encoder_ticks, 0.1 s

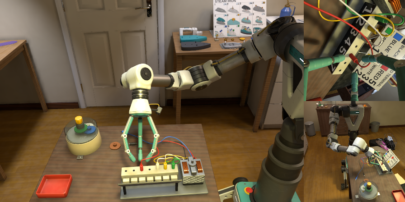R joints 57 9 -41 74 -107 82 125, 600 187 89, -2 70 -72, -12 71 69, 40, tips 0 -30 200, 21 12 199, -22 13 199. Torso joints 288. Camera 506 773 719, 6 -83 -56, -100 -5 -4
2701,2154,1585,2895,836,2984,3469,40,0,-30,200,21,12,199,-22,13,199,288

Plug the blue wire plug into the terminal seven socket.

2776,2174,1565,2890,830,3058,3463,43,0,-28,200,24,14,199,-25,15,199,289
